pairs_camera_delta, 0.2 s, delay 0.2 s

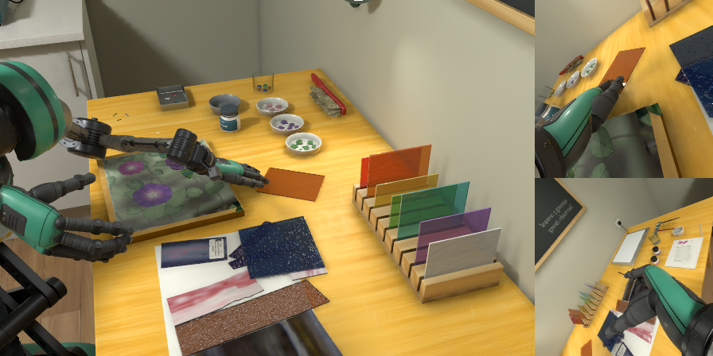R -229 38 781, 73 -12 67, 58 64 -51, 96, tips 15 -12 123, 21 106 124, 4 106 125, -13 107 122, -28 104 102. L -83 56 1362, 5 81 59, -80 38 -46, 25, tips 55 -104 74, 26 -141 100, 2 -146 110, -17 -144 98, -40 -123 85. Camera 816, -2 -82 -57

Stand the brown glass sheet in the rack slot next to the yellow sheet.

R: position x=+0 y=+0 z=+0 | L: position x=+53 y=-24 z=-38 rotation rx=-1.2 ry=+9.8 rz=+8.0 grip=-1 thumb thumb_x=+0 thumb_y=+0 thumb_z=+1 index index_x=+0 index_y=-2 index_z=-3 middle middle_x=+2 middle_y=-1 middle_z=-2 ring ring_x=+0 ring_y=+1 ring_z=+1 little little_x=+0 little_y=+0 little_z=+0
